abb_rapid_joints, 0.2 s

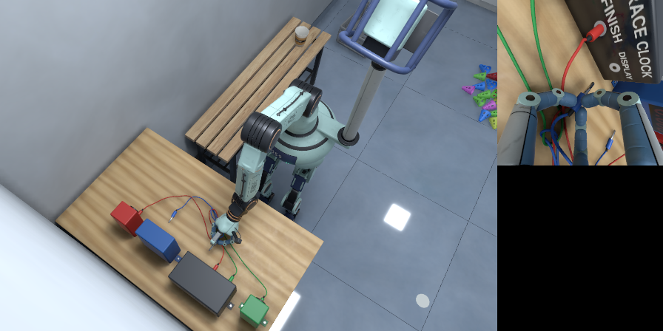R joints -3 49 117 19 -32 47, 564 -7 40, 64 -13 -76, 30 -86 41, 11, tips 0 -14 132, 10 5 131, -12 8 132. Torso joints 309. Base. Camera 861 333 1551, -39 -25 -89, -57 82 2
MoveAbsJ [-3.5,48.8,117.0,19.1,-32.4,46.7], vmax, fine, tool0;
g_MoveTo 10.7;
Set_thumb [0.0,-14.2,132.3];
Set_index [10.1,4.7,131.0];
Set_middle [-12.2,8.3,132.3];
Set_torso [308.9];
Set_base [0.0,0.0,0.0];

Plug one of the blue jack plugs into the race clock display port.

MoveAbsJ [-3.5,49.1,116.8,18.9,-33.0,46.9], vmax, fine, tool0;
g_MoveTo 0.0;
Set_thumb [0.0,-8.5,128.2];
Set_index [10.4,4.6,131.6];
Set_middle [-6.6,0.4,126.8];
Set_base [-0.1,0.0,0.0];
